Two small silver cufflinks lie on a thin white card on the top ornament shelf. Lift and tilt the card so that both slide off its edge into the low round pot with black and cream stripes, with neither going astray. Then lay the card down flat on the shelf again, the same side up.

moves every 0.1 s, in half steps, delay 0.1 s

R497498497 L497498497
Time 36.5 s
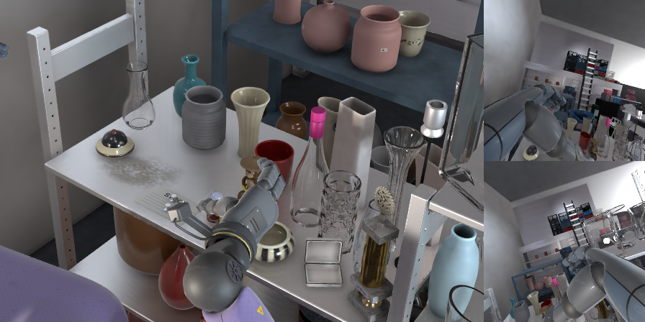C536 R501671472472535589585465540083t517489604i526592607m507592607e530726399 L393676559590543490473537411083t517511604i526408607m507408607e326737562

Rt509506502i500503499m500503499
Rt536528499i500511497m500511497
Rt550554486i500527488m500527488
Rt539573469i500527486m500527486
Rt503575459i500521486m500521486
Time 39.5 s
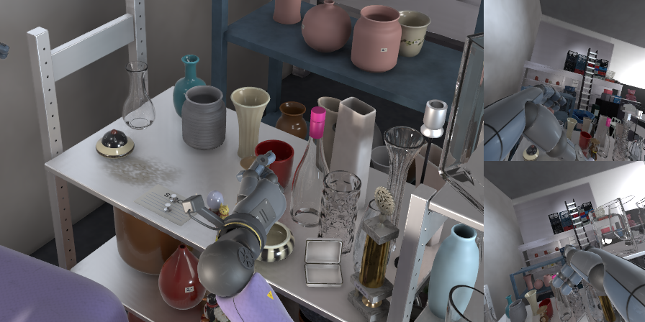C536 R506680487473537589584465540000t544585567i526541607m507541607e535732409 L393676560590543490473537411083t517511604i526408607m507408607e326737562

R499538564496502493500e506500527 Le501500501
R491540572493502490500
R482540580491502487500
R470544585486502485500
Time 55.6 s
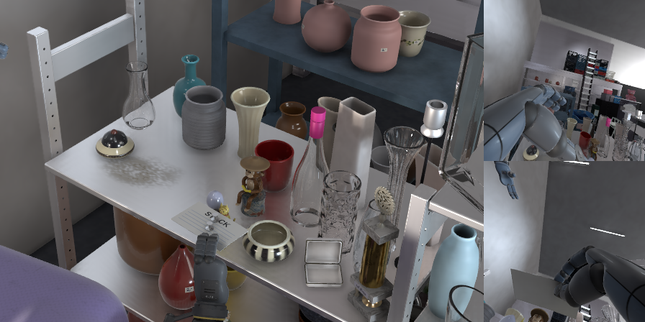C536 R495752535512486598499401486000t517532605i526546607m507546607e534749449 L393676559590543490473537411083t517511604i526408607m507408607e326736562

R573504473500492500500
R563508488500494500500
R550508500
R538506505
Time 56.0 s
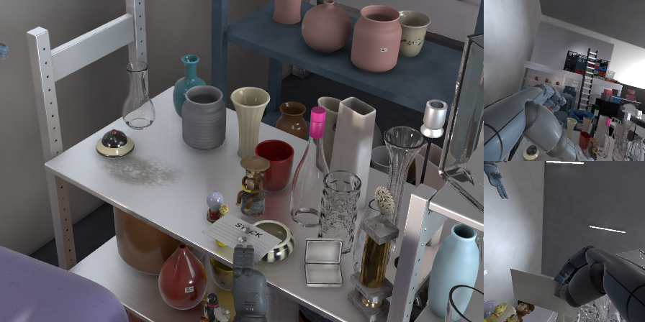C536 R511754530506486599499401486000t517532605i526546607m507546607e537745435 L393676559590543490473537411083t517511604i526408607m507408607e326736562

R524504505500500500500
R511502503
R503500500
hold
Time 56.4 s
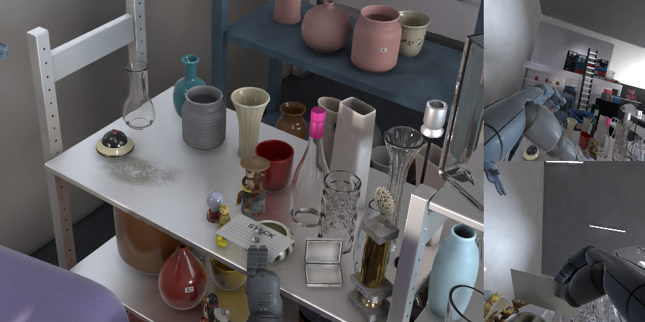C536 R516755531506486599499401486000t517532605i526546607m507546607e537745435 L393676560590543490473537411083t517511604i526408607m507408607e326737562

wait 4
R496498498
hold
R496496498
hold
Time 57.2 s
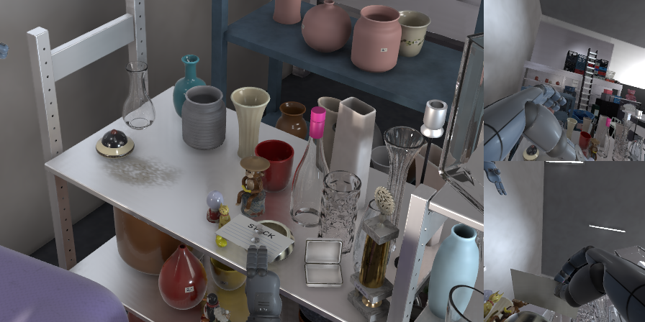C536 R515755531506486599499401486000t517532605i526546607m507546607e537745435 L393676559590543490473537411083t517511604i526408607m507408607e326736562

hold
R499496499497500503500
R499496499491500505500
R499494499487500509500
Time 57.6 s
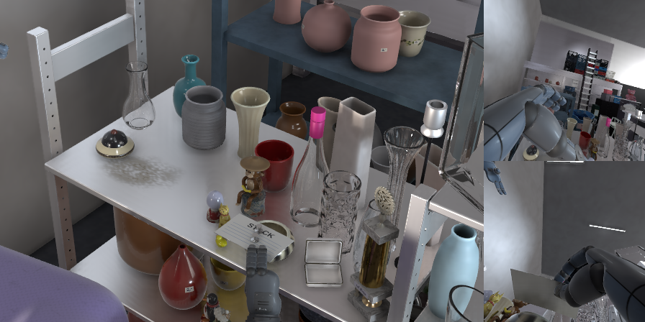C536 R515755531506487599500401487000t517532605i526546607m507546607e537745435 L393676560590543490473537411083t517511604i526408607m507408607e326736562

R499490499484500512500
R499490499483500514500
R499488501481500512500e502480484
R501486504480500514500
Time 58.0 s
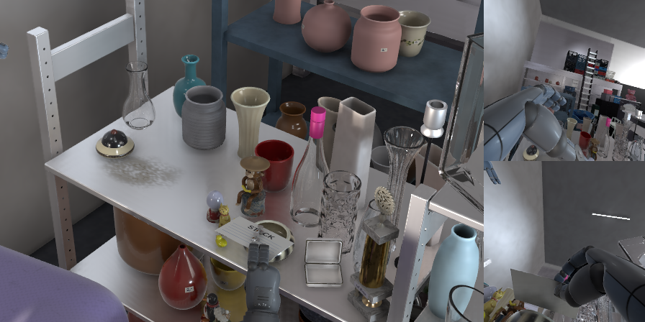C536 R515754532507499600509400498000t517532605i526546607m507546607e537743430 L393676559590543490473537411083t517511604i526408607m507408607e326736562

R504486504480500514500
R504486504481500512500
R503486503483500514500
R504484504483500514500
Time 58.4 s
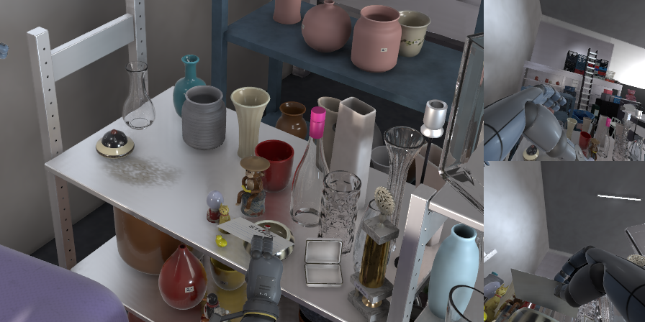C536 R516752533506514599519403513000t517532605i526546607m507546607e537739426 L393676560590543490473537411083t517511604i526408607m507408607e326737562

R504484504480500514500
R504484504480500514500
R504484504481500512500
R505486506481500512500
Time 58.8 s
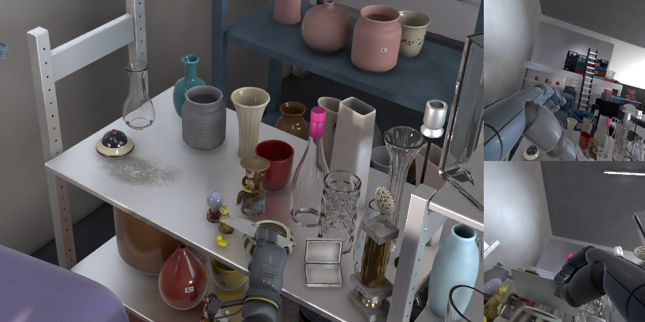C536 R517749535503529596530408527000t517532605i526546607m507546607e537736422 L393676559590543490473537411083t517511604i526408607m507408607e326736562

R505486506481500512500
R505484506480500514500
R504486504480500514500
R504486504483500514500
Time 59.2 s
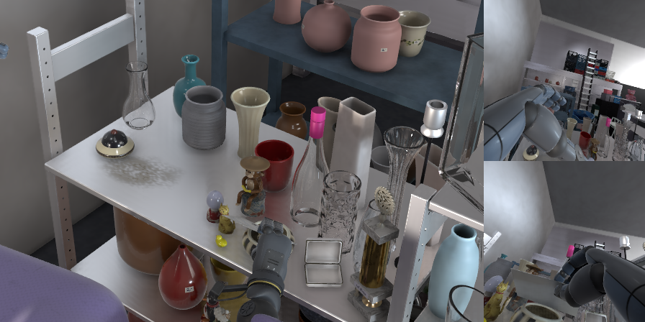C536 R519747536499543590539417540000t517532605i526546607m507546607e537733420 L393676559590543490473537411083t517511604i526408607m507408607e326736562

R505484506483500514500
R506488503484502509500
R501492501490500507500
R499494499496500504500
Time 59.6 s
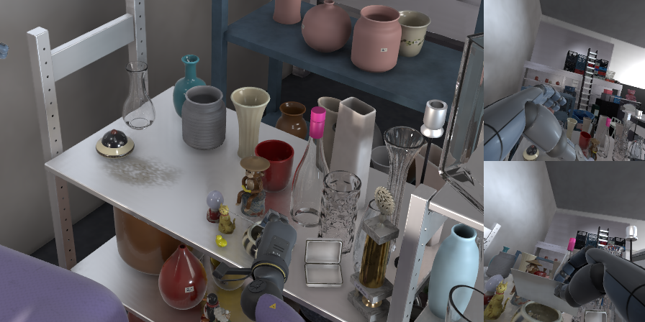C536 R520745537494554584546427550000t517532605i526546607m507546607e537731420 L393676559590543490473537411083t517511604i526408607m507408607e326736562

hold
hold
R499498499
hold
R496498496503500497500
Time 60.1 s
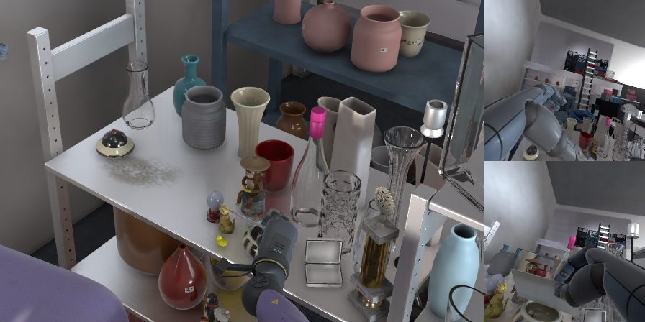C536 R520745538493555583547429552000t517532605i526546607m507546607e537730420 L393676559590543490473537411083t517511604i526408607m507408607e326736562

R495500491507500493500
R492502488514498489500
R491504484522498485500
R489506483525498482500
